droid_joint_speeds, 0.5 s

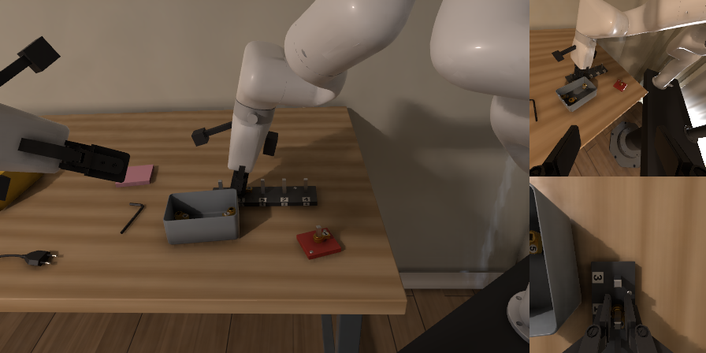R joints -99 -44 113 111 65 54 -72, 578 -87 839, 15 21 -97, 80 -59 0, 17. L joints 4 -30 -11 143 52 79 -92, 380 190 1066, 3 -83 -56, -94 -21 26, 89. Camera -65 244 1278, 73 -45 -51, -55 -83 -5

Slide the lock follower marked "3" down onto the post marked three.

[0.06, 0.07, -0.13, -0.07, -0.14, 0.12, 0.11, 1.00, 0.00, 0.00, 0.00, 0.00, 0.00, 0.00, 0.00, 0.00]
